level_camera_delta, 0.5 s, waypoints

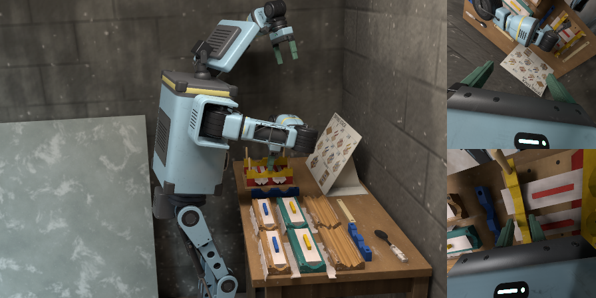R 172 774 2021, -19 98 -1, -3 1 100, 32. L 252 289 1993, 21 96 -19, -41 26 87, 110. Base. Camera 877, -2 32 95, 100 5 0

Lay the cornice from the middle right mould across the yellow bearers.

R510443430500478499500 L500500500 B500500500
